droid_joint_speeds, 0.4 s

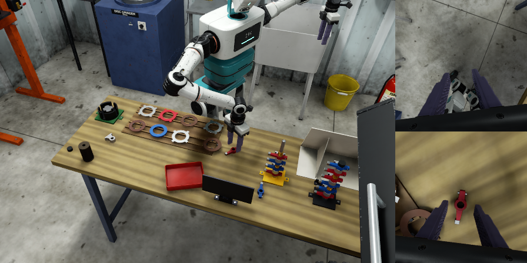R joints 94 69 -119 116 -100 67 -30, 374 -327 45, 0 0 -100, 98 -19 0, 54. L joints 135 76 -108 108 -71 111 -94, 361 399 338, 0 0 -100, 79 -61 0, 45. Torso joints 399. Base. Camera 995 -1209 1186, -50 51 -70, 71 71 0

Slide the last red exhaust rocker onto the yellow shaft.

[-0.08, -0.08, -0.11, -0.09, -0.08, -0.17, 0.05, 0.89, 0.01, 0.00, 0.00, 0.00, 0.00, 0.01, 0.00, 0.65, -0.003, 0.000, 0.000, 0.000]
